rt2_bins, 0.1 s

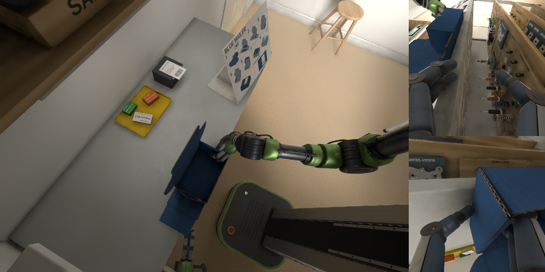R 474 -102 824, 39 32 -87, -23 94 24, 11, tips 0 -12 144, 12 17 146, -12 14 147. L 420 241 741, 37 -93 -3, 0 3 -100, 60, tips 0 39 146, 12 -38 147, -12 -38 147. Base. Camera 470 178 1617, 10 -38 -92, -89 -45 9

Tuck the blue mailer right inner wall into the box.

0 128 128 129 128 128 128 189 128 124 128 128 131 128 128 131 128 128 128 128 128 128 128 132 128 128 128 128 128 128 128 128 128 128 128 128
